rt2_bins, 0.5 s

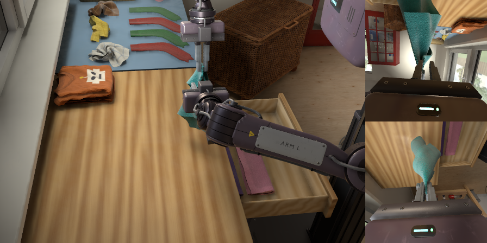R 449 -85 1112, 0 31 -95, -100 0 0, 7. L 464 -45 1073, 1 -96 -27, 100 1 0, 17. Base. Camera 645 842 1717, -12 -75 -65, -99 13 3

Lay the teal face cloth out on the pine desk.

0 128 128 128 128 128 128 237 128 115 124 128 128 128 216 128 128 128
